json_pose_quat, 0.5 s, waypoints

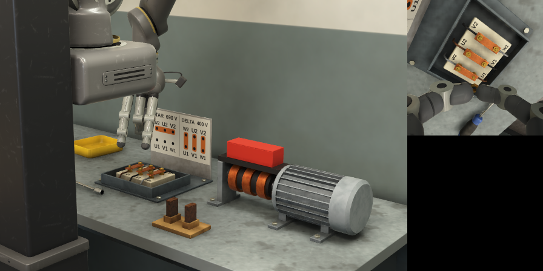R 464 262 139, -5 2 -100, -85 -53 3, 2, tips 0 -15 158, 30 105 172, 0 11 161, -30 101 173. Base. Camera -714 -910 573, 74 62 -26, 64 -77 1
{"arm": {"position": [0.464, 0.262, 0.139], "rotation": [0.002, 0.874, -0.486, -0.028], "gripper": 0.002, "thumb": [0.000, -0.015, 0.158], "index": [0.030, 0.105, 0.172], "middle": [0.000, 0.011, 0.161], "ring": [-0.030, 0.101, 0.173]}, "base": [0.000, 0.000, 0.000]}

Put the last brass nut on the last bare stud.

{"arm": {"position": [0.443, 0.290, 0.067], "rotation": [0.000, 0.873, -0.486, -0.029], "gripper": 0.000, "thumb": [0.000, -0.011, 0.156], "index": [0.030, 0.111, 0.168], "middle": [0.000, 0.005, 0.158], "ring": [-0.030, 0.101, 0.174]}}
